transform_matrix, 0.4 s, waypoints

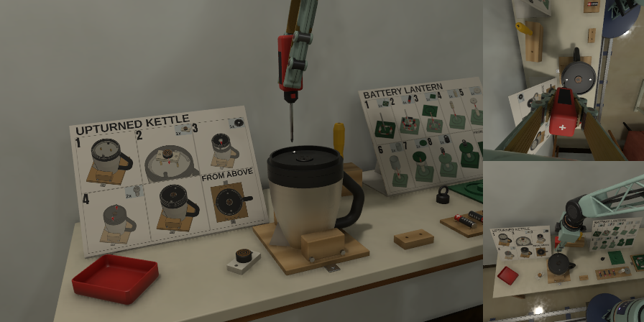R 704 130 1114, 16 15 -98, -72 69 -1, 41. Camera 263 846 1194, 61 -74 -29, -79 -62 -7
matrix: -0.675 -0.720 0.162 0.704 -0.704 0.694 0.151 0.130 -0.221 -0.012 -0.975 1.114; gripper: 0.041

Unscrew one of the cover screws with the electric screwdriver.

matrix: -0.677 -0.720 0.154 0.698 -0.701 0.694 0.164 0.135 -0.225 0.003 -0.974 1.094; gripper: 0.032
